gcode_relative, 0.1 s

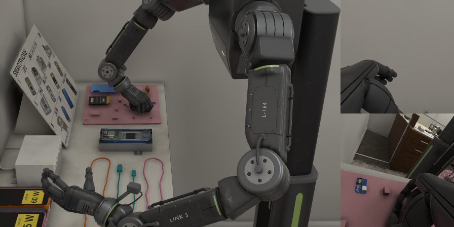R 278 -447 5, -16 -18 -97, -84 54 4, 13, tips 14 20 91, 14 56 92, 5 36 58, -8 34 52, -18 34 47. L 511 270 249, 30 -94 17, -91 -34 -23, 81, tips 13 10 103, 18 -89 104, 3 -89 105, -11 -90 102, -24 -88 86. Base. Camera 450 1328 971, -13 -87 -48, -99 14 3

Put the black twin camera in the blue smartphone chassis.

T1 G91 G1 X-0.1 Y0.0 Z7.6 A-0.6 B-0.3 C-1.5 S9.6
